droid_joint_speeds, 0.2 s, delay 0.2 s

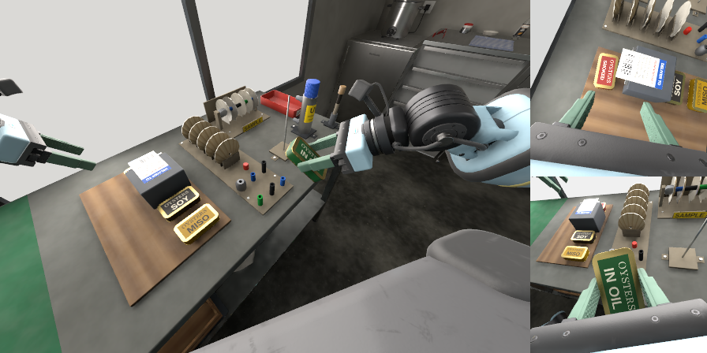R joints 93 76 -51 137 -96 51 11, 463 -202 957, 50 60 -62, 77 -64 0, 57. L joints 111 52 -62 83 -84 79 -29, 639 295 941, 30 -45 -84, -84 -54 -1, 72. Torso joints 325. Base. Camera 215 -24 1222, 63 -20 -75, -30 -95 0

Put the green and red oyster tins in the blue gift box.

[0.00, 0.00, 0.00, 0.00, 0.00, 0.00, 0.00, 0.58, -0.02, -0.22, -0.10, -0.30, -0.10, 0.04, -0.15, 0.35, 0.000, 0.000, 0.000, 0.00]
